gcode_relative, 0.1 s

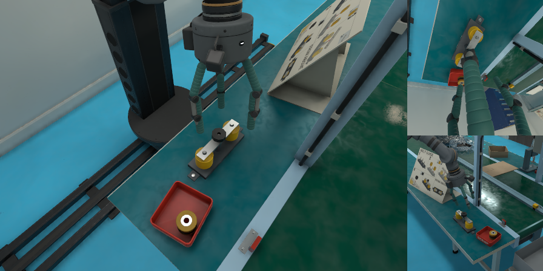R 573 -290 905, 25 -18 -95, 31 95 -9, 103. Camera 742 -566 1299, -36 45 -82, 77 64 1

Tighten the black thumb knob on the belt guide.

G91 G1 X2.5 Y-1.3 Z6.2 A-1.7 B-2.6 C0.1 S113.9
